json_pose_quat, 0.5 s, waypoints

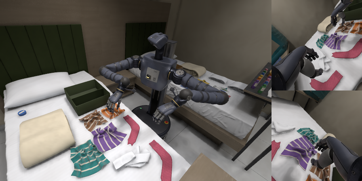R 558 -35 775, 16 1 -99, 99 5 16, 40, tips 15 19 124, 21 74 125, 4 74 125, -12 75 122, -28 77 109. L 485 286 844, 12 -8 -99, -83 55 -15, 43, tips 15 -18 124, 21 -75 126, 4 -76 125, -13 -76 122, -27 -78 110. Base. Camera 1055 478 1437, -68 -47 -56, -60 79 7
{"right": {"position": [0.558, -0.035, 0.775], "rotation": [0.053, 0.686, 0.723, 0.060], "gripper": 0.040, "thumb": [0.015, 0.019, 0.124], "index": [0.021, 0.074, 0.125], "middle": [0.004, 0.074, 0.125], "ring": [-0.012, 0.075, 0.122], "little": [-0.028, 0.077, 0.109]}, "left": {"position": [0.485, 0.286, 0.844], "rotation": [0.035, -0.472, 0.878, -0.065], "gripper": 0.043, "thumb": [0.015, -0.018, 0.124], "index": [0.021, -0.075, 0.126], "middle": [0.004, -0.076, 0.125], "ring": [-0.013, -0.076, 0.122], "little": [-0.027, -0.078, 0.110]}, "base": [0.000, 0.000, 0.000]}

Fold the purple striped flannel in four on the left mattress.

{"right": {"position": [0.520, -0.131, 0.773], "rotation": [0.033, 0.722, 0.690, 0.031], "index": [0.021, 0.074, 0.126], "middle": [0.004, 0.075, 0.125], "ring": [-0.012, 0.074, 0.122], "little": [-0.028, 0.076, 0.109]}, "left": {"position": [0.546, 0.160, 0.766], "rotation": [0.020, -0.479, 0.877, -0.035], "thumb": [0.015, -0.020, 0.124], "index": [0.021, -0.074, 0.126], "middle": [0.004, -0.074, 0.125], "ring": [-0.013, -0.075, 0.122], "little": [-0.028, -0.077, 0.109]}}
